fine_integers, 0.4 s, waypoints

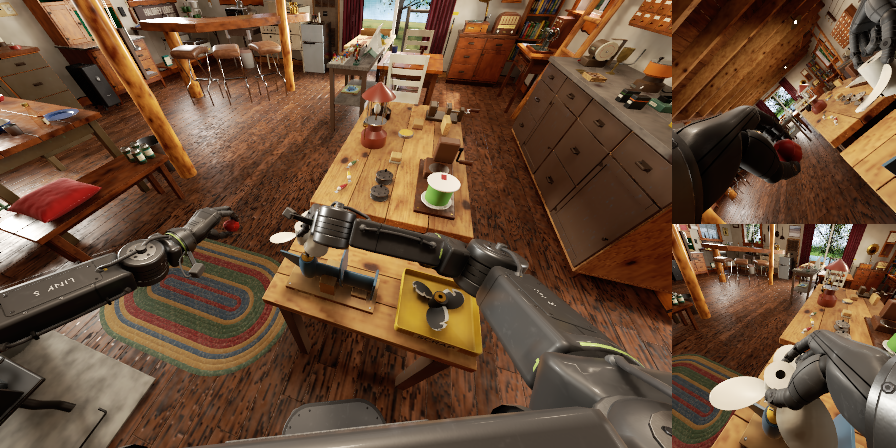R 533 43 274, 18 54 -82, 95 -32 0, 23, tips 13 14 104, 14 62 105, 5 38 53, -9 36 47, -18 35 42. L 556 233 272, 54 -29 -79, -70 37 -61, 25, tips 13 -20 104, 19 -57 105, 5 -57 105, -8 -36 47, -18 -35 43. Base. Camera 142 -13 714, 67 -5 -74, -8 -100 0
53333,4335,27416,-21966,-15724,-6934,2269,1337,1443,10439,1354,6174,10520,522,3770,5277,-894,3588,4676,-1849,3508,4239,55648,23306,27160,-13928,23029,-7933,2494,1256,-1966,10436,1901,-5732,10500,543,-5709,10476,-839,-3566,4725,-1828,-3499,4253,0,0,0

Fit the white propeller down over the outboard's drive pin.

53321,4346,23317,-21962,-15724,-6930,795,1601,3742,9842,1539,4018,9867,523,3773,5269,-863,3583,4669,-1790,3434,4319,55630,23336,27180,-13924,23026,-7940,995,1429,-3720,9947,1815,-4804,10259,597,-4912,10220,-859,-3502,4717,-1798,-3501,4242,-2,1,0
